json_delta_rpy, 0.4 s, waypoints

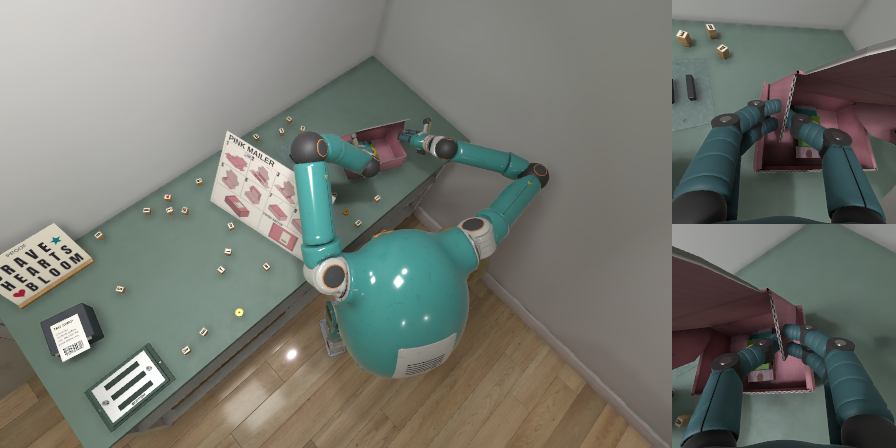R 574 -228 952, 76 21 -62, 5 -96 -26, 0, tips 0 -8 143, 12 6 144, -12 8 144. L 564 -25 953, 77 -12 -62, 5 -96 26, 0, tips 0 4 143, 12 -9 146, -12 -13 145. Base. Camera -193 411 2133, 36 -22 -91, -27 -95 12

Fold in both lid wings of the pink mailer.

{"right": {"position": {"x": -1.3, "y": -0.2, "z": -3.0}, "rotation": {"roll": -0.6, "pitch": -0.2, "yaw": 2.0}, "thumb": {"thumb_x": 0.0, "thumb_y": 16.0, "thumb_z": -9.1}, "index": {"index_x": 0.0, "index_y": -13.0, "index_z": -6.2}, "middle": {"middle_x": 0.0, "middle_y": -8.9, "middle_z": -2.9}}, "left": {"position": {"x": -2.7, "y": -1.2, "z": -4.1}, "rotation": {"roll": 0.6, "pitch": 0.3, "yaw": -2.5}, "thumb": {"thumb_x": 0.0, "thumb_y": -17.0, "thumb_z": -10.0}, "index": {"index_x": 0.0, "index_y": 18.1, "index_z": -9.0}, "middle": {"middle_x": 0.0, "middle_y": 10.0, "middle_z": -3.0}}, "base": {"forward": -0.2, "left": 0.0, "turn_left": 0.0}}
